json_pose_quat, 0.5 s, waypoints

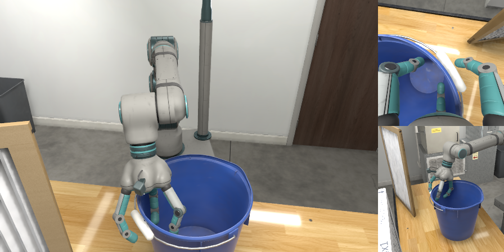R 690 -70 218, 40 4 -92, -53 -81 -26, 83, tips 0 -56 179, 42 24 179, -42 24 179. Camera 1171 -48 810, -84 11 -54, 13 99 0
{"arm": {"position": [0.690, -0.070, 0.218], "rotation": [0.082, -0.932, 0.299, -0.187], "gripper": 0.083, "thumb": [0.000, -0.056, 0.179], "index": [0.042, 0.024, 0.179], "middle": [-0.042, 0.024, 0.179]}}

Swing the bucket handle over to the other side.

{"arm": {"position": [0.688, -0.071, 0.208], "gripper": 0.050, "thumb": [0.000, -0.033, 0.162], "index": [0.029, 0.016, 0.161], "middle": [-0.029, 0.016, 0.161]}}
